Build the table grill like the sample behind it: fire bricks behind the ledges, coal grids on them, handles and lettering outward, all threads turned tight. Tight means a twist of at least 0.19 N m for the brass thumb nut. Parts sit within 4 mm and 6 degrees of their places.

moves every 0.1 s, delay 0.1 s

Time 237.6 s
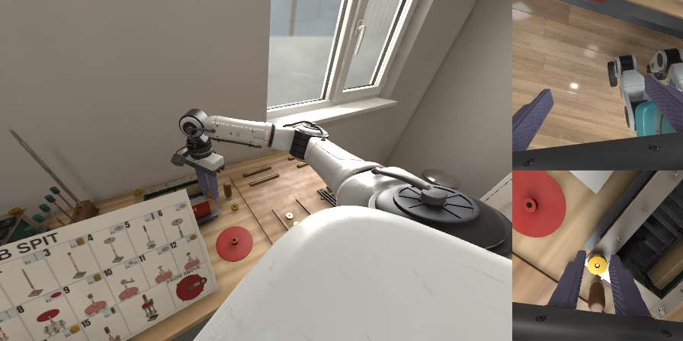C538 R460610355500600500410500544033e534553346 L421551199500600500562500578128e432490125 E448538

R499501500500448500467
R500501501500468500500
R500501500500488500500
hold
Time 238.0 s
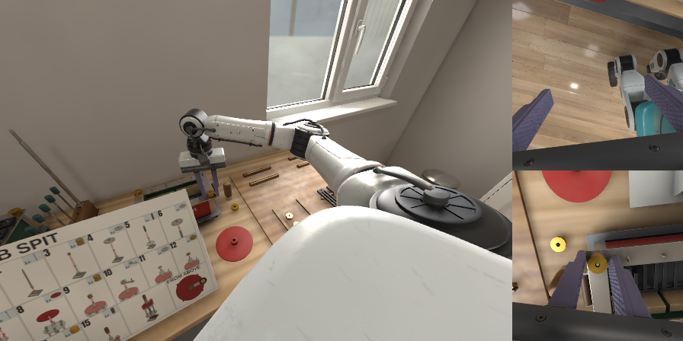C538 R460610355500600500403500475033e534551346 L421551199500600500562500578128e432490125 E448538

hold
hold
R500501500500504500500
R500501500500524500500
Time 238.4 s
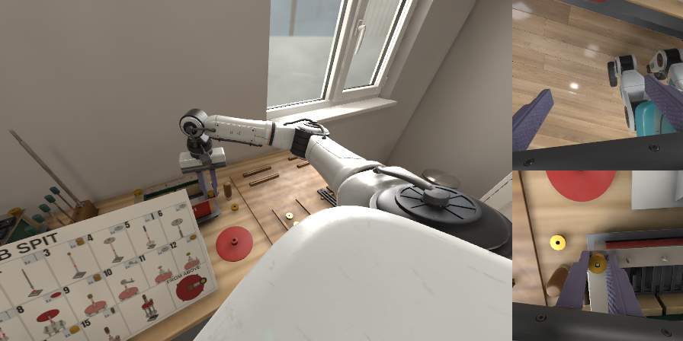C538 R460610355500600500404500473023e534551346 L421551199500600500562500578128e432490125 E448538

R500501500500545500500
R500501500500554500500
R500501500500556500500
R500501500500556500500
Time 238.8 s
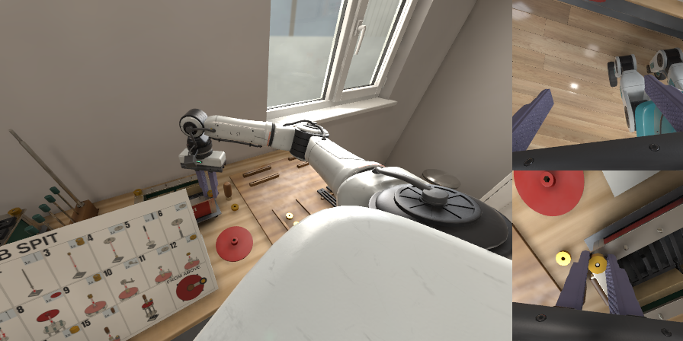C538 R460610355500600500404500528023e534552346 L421551199500600500562500578128e432490125 E448538

R500501500500556500500
R500501500500556500500
R500501500500556500500
R500501500500555500500
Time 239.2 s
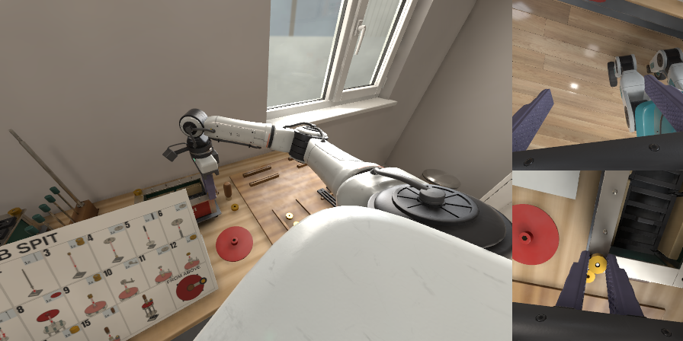C538 R460610355500600500457500590023e533554346 L421551199500600500562500578128e432490125 E448538

R500501500500555500500
R500502500500556500500
R500502499500556500500
R500502499500555500500
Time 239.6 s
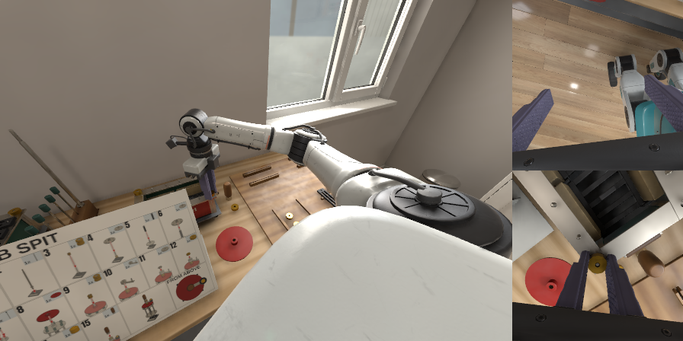C538 R460610356500600500549500587023e533556345 L421551199500600500562500578128e432490125 E448538

R500502499500555500500
R500502499500556500500
R500502499500552500500
R500502499500532500500
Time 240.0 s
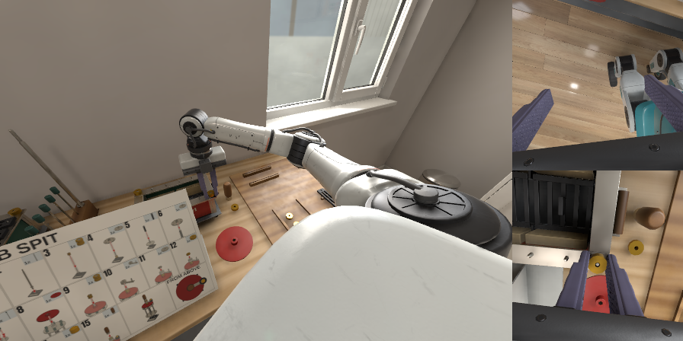C538 R460610356500600500595500532023e532557345 L421551199500600500562500578128e432490125 E448538

hold
hold
hold
R500502499500508500500
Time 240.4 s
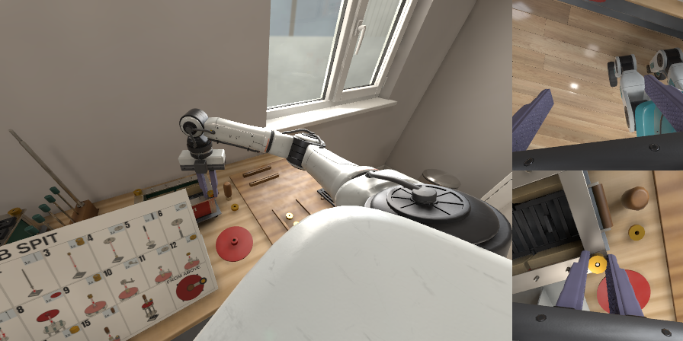C538 R460610356500600500600500504023e532558345 L421551199500600500562500578128e432490125 E448538

R500502499500516500500
R500502499500519500500
R500502499500519500500
R500502499500520500500
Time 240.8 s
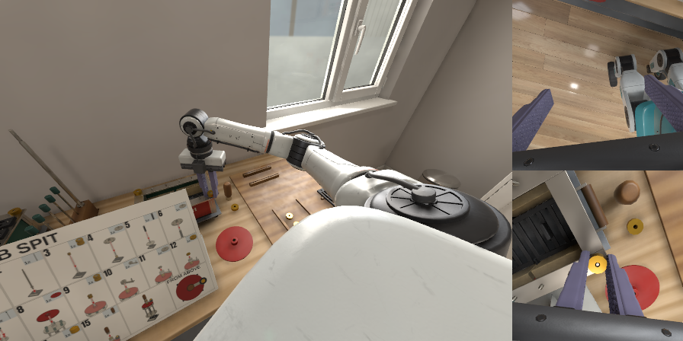C538 R460610356500600500598500481023e532559344 L421551199500600500562500578128e432490125 E448538

R500502499500519500500
R500500500500498500500
hold
hold
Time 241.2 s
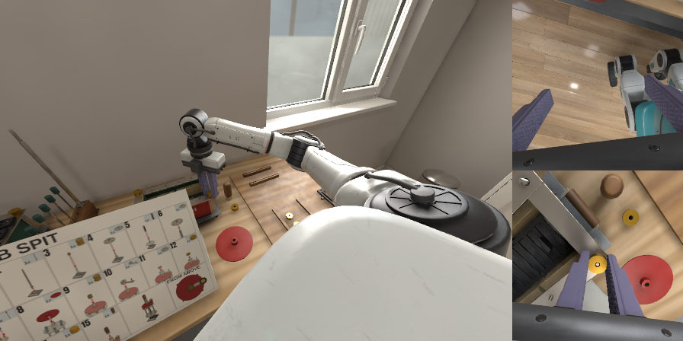C538 R460610356500600500595500470023e532559344 L421551199500600500562500578128e432490125 E448538

hold
hold
R500500500500507500500
R500500500500514500500
R500500500500511500500
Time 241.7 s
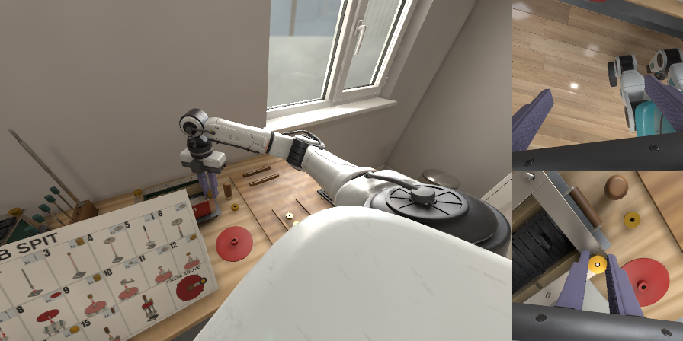C538 R460610356500600500595500467023e532559344 L421550199500600500562500578128e432490125 E448538

hold
hold
R500500500500506500500
R500500500500510500500
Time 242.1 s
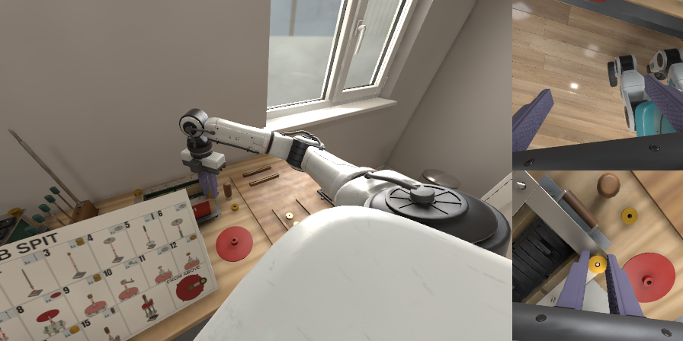C538 R460610356500600500591500459023e532559344 L421551199500600500562500578128e432490125 E448538

R500500500500507500500
hold
hold
R500500500500505500500
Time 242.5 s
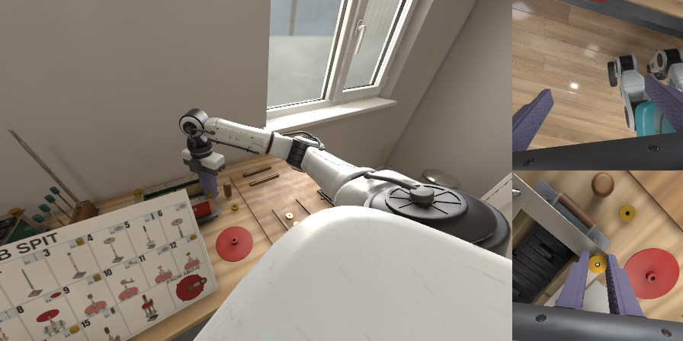C538 R460610356500600500588500452023e532560344 L421551199500600500562500578128e432490125 E448538

R500500500500508500500
R500500500500507500500
hold
hold
